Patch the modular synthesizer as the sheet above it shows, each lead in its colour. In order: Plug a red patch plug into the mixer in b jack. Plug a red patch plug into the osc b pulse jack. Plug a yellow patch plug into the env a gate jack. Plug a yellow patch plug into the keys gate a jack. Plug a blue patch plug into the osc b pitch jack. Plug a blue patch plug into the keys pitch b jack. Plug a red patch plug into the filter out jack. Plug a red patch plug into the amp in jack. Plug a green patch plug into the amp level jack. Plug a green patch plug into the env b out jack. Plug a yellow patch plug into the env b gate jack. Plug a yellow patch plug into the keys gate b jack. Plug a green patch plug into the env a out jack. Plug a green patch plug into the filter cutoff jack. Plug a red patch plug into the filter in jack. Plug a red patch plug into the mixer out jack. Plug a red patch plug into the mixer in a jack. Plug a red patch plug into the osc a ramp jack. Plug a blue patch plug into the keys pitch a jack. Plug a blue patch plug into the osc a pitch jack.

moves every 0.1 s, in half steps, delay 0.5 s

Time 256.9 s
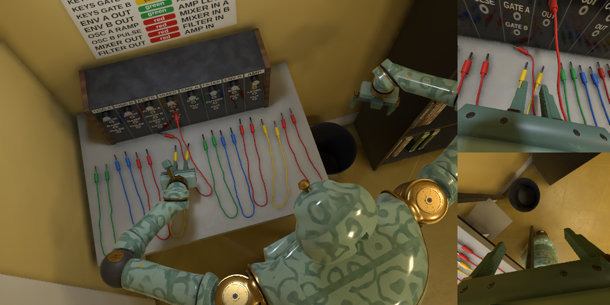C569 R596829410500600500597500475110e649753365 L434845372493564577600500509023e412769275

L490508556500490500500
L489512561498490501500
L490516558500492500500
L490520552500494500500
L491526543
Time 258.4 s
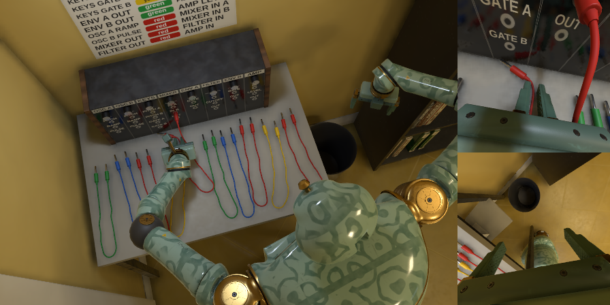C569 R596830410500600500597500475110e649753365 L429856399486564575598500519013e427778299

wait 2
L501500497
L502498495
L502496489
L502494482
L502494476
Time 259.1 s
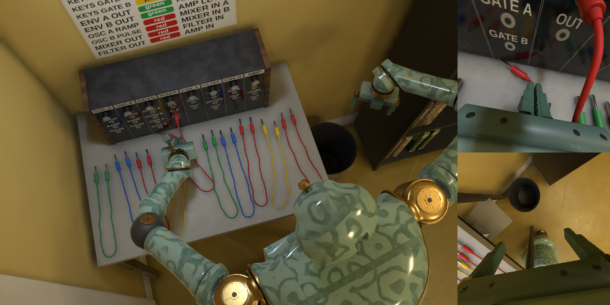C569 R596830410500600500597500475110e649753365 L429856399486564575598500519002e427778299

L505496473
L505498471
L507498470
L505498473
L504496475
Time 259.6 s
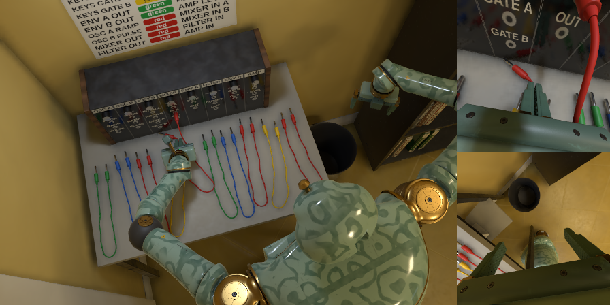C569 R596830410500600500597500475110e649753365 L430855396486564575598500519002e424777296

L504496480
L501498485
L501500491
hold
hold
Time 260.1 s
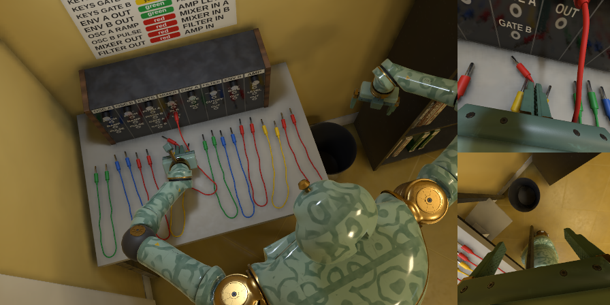C569 R596830410500600500597500475110e649753365 L431855389486564575598500519002e421777290

L502498499
hold
hold
L498500501500502500500
L496498499500506500500
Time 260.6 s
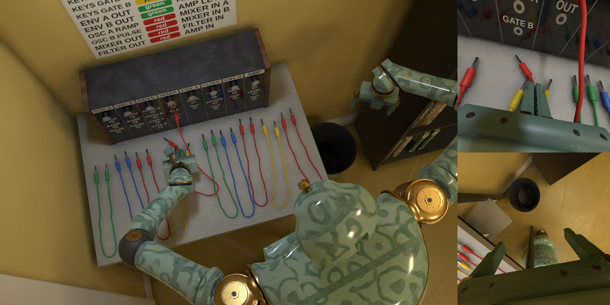C569 R596830410500600500597500475110e649753365 L431855386486564575598500519002e420778288

L494498500500512500500
L492498501500518500500
L490498501500522500500
L491498503500522500500
L489500504500522500500
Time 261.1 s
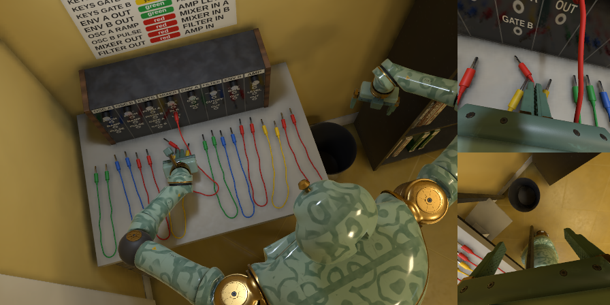C569 R596830410500600500597500475110e649753365 L431855386487564575598500518002e420777288

L489500506500520500500
L492500503500514500500
L494500502500508500519
L498500501500504500500
hold
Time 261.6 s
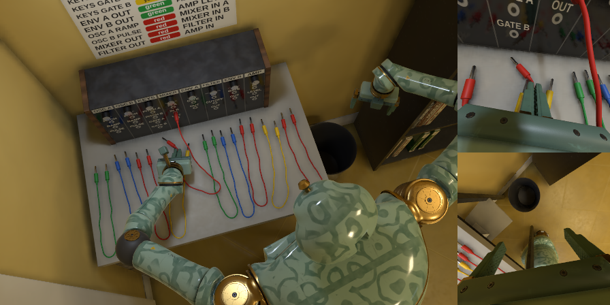C569 R596830410500600500597500475110e649753365 L429854387499564577600500501002e419774288

hold
hold
hold
hold
hold
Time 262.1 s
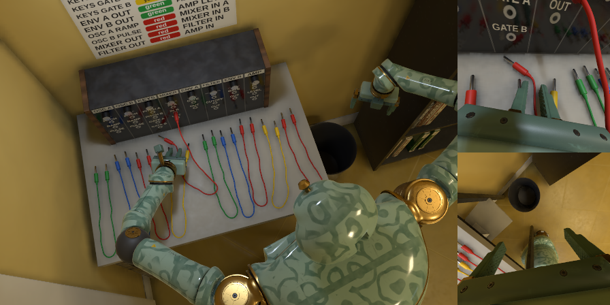C569 R596830410500600500597500475110e649753365 L427855388507564576600500492021e419774289

L499492498500496500504
L497486499500490500511
L496480501500482500500
L495480504500474500500
L492482509500468500500
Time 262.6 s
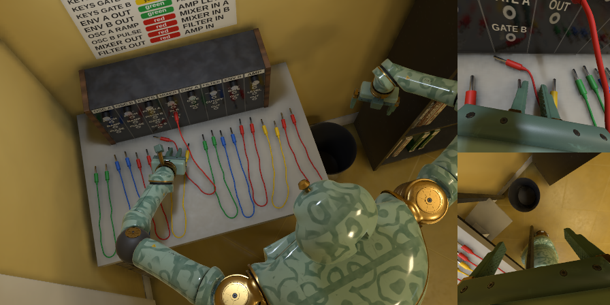C569 R596830410500600500597500475110e649753365 L427855388507564576600500492021e419774289

L492488513500464500500
L491494516500462500500
L493498515500462500500
L490500514500462500500
L492500513501462502500
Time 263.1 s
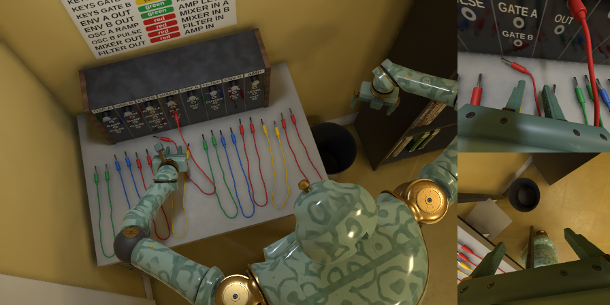C569 R596830410500600500597500475110e649753366 L426851389493564576600500510032e419771290

L490498514499462503500
L492498513498462501500
L491500511500462500500
L492502509500464500500
L492500507500466500500
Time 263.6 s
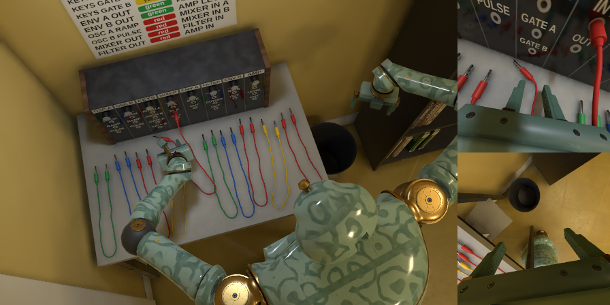C569 R596830410500600500597500475110e649753366 L424850393468564570591499543032e423775296

L493502504498470501500
L495502504498476501500
L497502503500484500500
hold
hold
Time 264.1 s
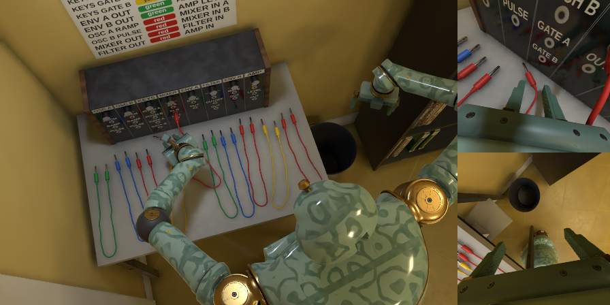C569 R596830410500600500597500475110e649753366 L422850396447564555572499569032e432779304

hold
L494502502500498500500
L489506506500494500500
L482512510500492500500
L477516512500490500500
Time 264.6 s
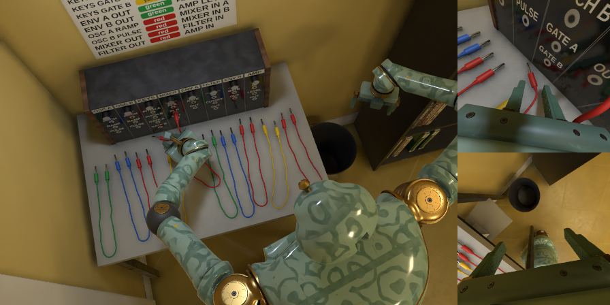C569 R596829410500600500597500475110e649753365 L421850396441564548563500578032e436781308

L479518512498492501500
L484518510
L489516506500498500500
L492510503
hold
hold
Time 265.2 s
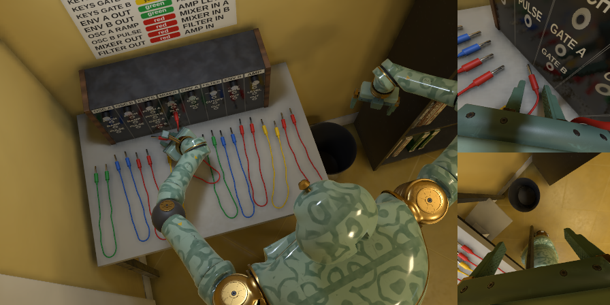C569 R596830410500600500597500475110e649753365 L417853399438564545558499581032e441784311

hold
L496506501500500500497
hold
L496504501500500500497
hold
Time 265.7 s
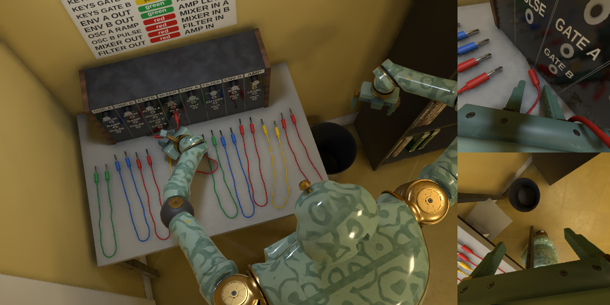C569 R596829410500600500597500475110e649753365 L416855400437564544557500582032e444785312

L496504501501500497497
hold
L497504503502502499497
L497504503500502500500
L499506503500500500497
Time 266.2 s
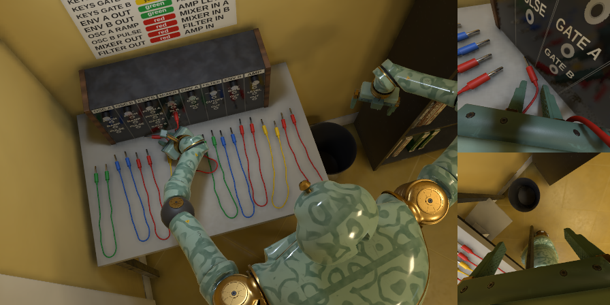C569 R596829410500600500597500475110e649753366 L415855400436564543557501582027e444785313

hold
L499504503501500497497
hold
L499504503501502497497
hold
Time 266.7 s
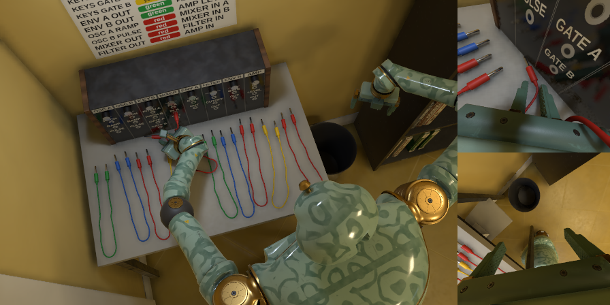C569 R596829410500600500597500475110e649753366 L415855400437564544557501582019e444785313

L499504503500500500497
hold
L499504503500500500497
hold
L499504503501502497497
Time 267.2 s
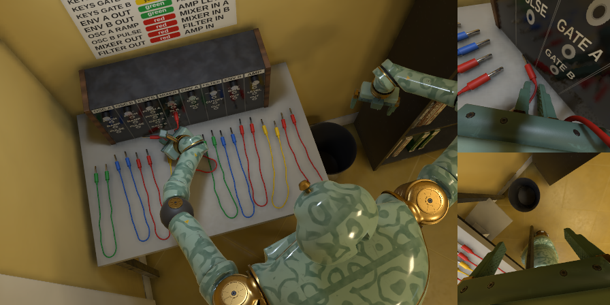C569 R596829410500600500597500475110e649753366 L415855400437564544557500582014e444785312

hold
hold
L497504499500500500500
L494504494
L488504485500500500507
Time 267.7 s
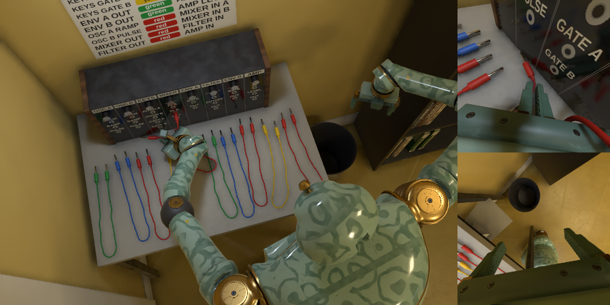C569 R596829410500600500597500475110e649753365 L415855400437564544557500582003e444785312

L486502477
L483502476
L487502481
L492502490
hold
L496502495
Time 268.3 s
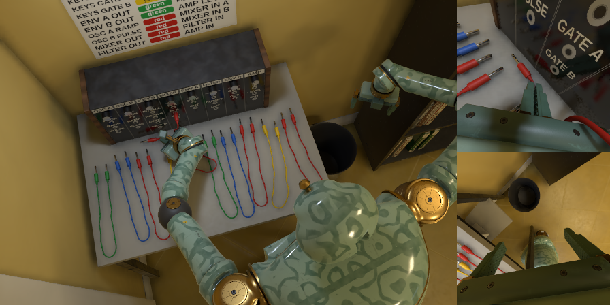C569 R596830410500600500597500475110e649753365 L415855399438564545558499581003e440785310

hold
hold
L496500495500504500500
L493498492500508500500
L492494490500516500500
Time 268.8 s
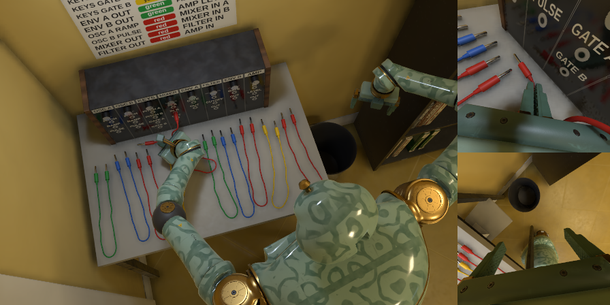C569 R596830410500600500597500475110e649753365 L413855396437564544558500582003e439784309

L490490489500524500500
L491486486500530500500
L492484484499534498500
L494484483499534498500
L496482482502536499500
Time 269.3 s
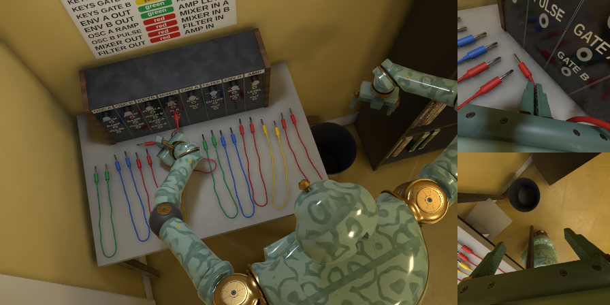C569 R596830410500600500597500475110e649753366 L412855395440564548562500578003e435783306

L500480481502536499500
L501478478500536500500
L503476478500534500500
L503476478502534499500
L505478477502534499500
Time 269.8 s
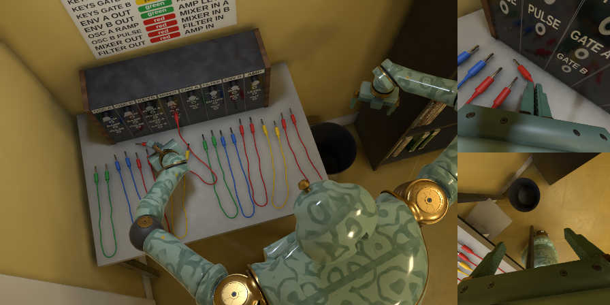C569 R596830410500600500597500475110e649753365 L410852391457564563582500557003e424777295

L504480475500534500500
L506480475500532500500
L507482477500530500500
L507488483500522500500
L504492488499514498500
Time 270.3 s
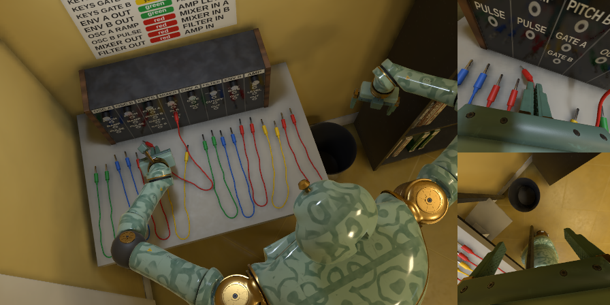C569 R596830410500600500597500475110e649753365 L410846385478564574596500529003e416770285

hold
hold
hold
hold
L499494496504504501500
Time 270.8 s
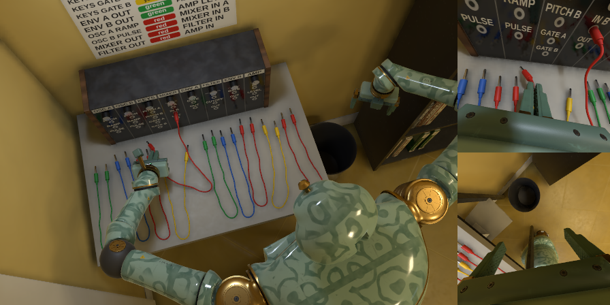C569 R596830410500600500597500475110e649753365 L412843380495564576600500506003e413764280

L498488494509506501500
L494478489517510500500
L493470486523516499500
L490466482529520499500
L486466484532520500500
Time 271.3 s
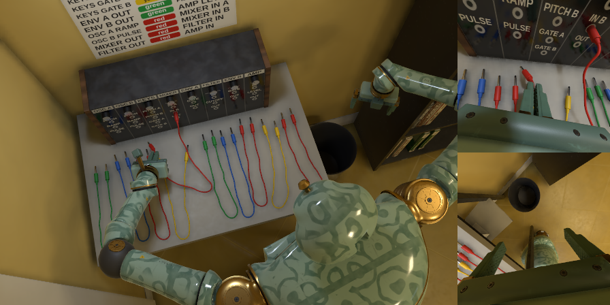C569 R596830410500600500597500475110e649753365 L412842380497564577600500505003e413764279

L481476488534518499500
L476486491535516497500
L473500496536516494500
L474506498536514494500
L477510500534512495500
